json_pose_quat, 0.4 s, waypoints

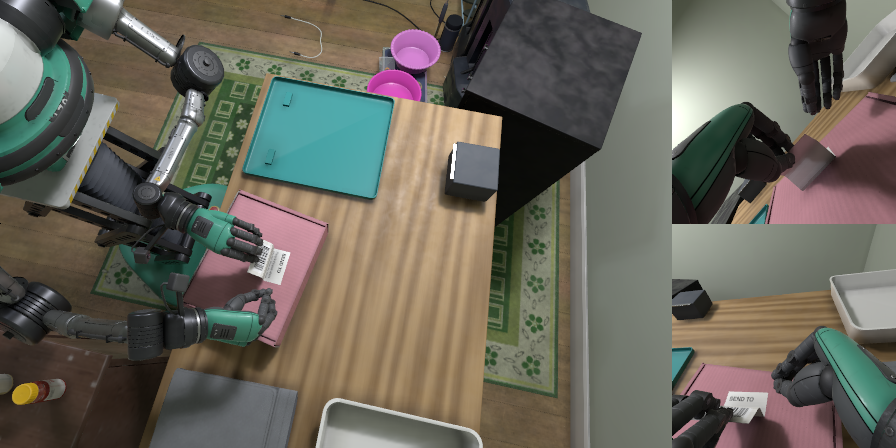R 531 -226 978, 19 66 -73, 96 -27 0, 0, tips 14 40 124, 21 48 125, 4 50 125, -12 51 122, -27 53 109. L 481 -151 970, 67 2 -74, -71 31 -64, 0, tips 15 -41 124, 21 -53 126, 4 -51 124, -12 -48 121, -27 -50 109. Base. Camera 676 -298 1703, -5 32 -95, 98 21 2
{"right": {"position": [0.531, -0.226, 0.978], "rotation": [0.220, -0.740, -0.564, -0.293], "gripper": 0.000, "thumb": [0.014, 0.040, 0.124], "index": [0.021, 0.048, 0.125], "middle": [0.004, 0.050, 0.125], "ring": [-0.012, 0.051, 0.122], "little": [-0.027, 0.053, 0.109]}, "left": {"position": [0.481, -0.151, 0.970], "rotation": [0.296, -0.551, 0.752, -0.207], "gripper": 0.000, "thumb": [0.015, -0.041, 0.124], "index": [0.021, -0.053, 0.126], "middle": [0.004, -0.051, 0.124], "ring": [-0.012, -0.048, 0.121], "little": [-0.027, -0.050, 0.109]}, "base": [0.000, 0.000, 0.000]}

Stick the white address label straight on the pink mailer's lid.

{"right": {"thumb": [0.015, 0.044, 0.122], "index": [0.022, 0.050, 0.125], "middle": [0.004, 0.049, 0.125], "ring": [-0.012, 0.052, 0.122], "little": [-0.027, 0.054, 0.109]}, "left": {"position": [0.482, -0.151, 0.968], "rotation": [0.296, -0.550, 0.753, -0.205], "thumb": [0.013, -0.049, 0.120], "index": [0.020, -0.047, 0.122], "middle": [0.004, -0.050, 0.123]}}
